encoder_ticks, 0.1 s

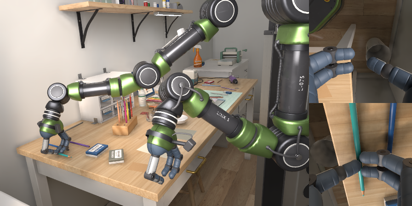R joints -2 48 41 28 -67 126, 761 -158 749, -6 -7 -100, -63 -77 9, 0, tips 0 -8 128, 12 8 131, -12 8 130. L joints -10 -8 135 -33 -100 -138, 411 221 817, 0 0 -100, 71 71 0, 17, tips 0 17 130, 12 -16 131, -12 -17 131. Torso joints 499. Base. Camera 502 765 1188, -14 -95 -28, -99 16 -6
2024,2600,2513,2363,1285,3480,0,0,-8,128,12,8,131,-12,8,130,1931,1960,3583,1677,913,473,17,0,17,130,12,-16,131,-12,-17,131,499,0,0,2048

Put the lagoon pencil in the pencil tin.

2025,2590,2562,2357,1252,3494,0,0,5,119,12,-4,123,-12,-3,123,1931,1960,3583,1677,913,473,17,0,17,130,12,-17,131,-12,-17,130,499,0,0,2048
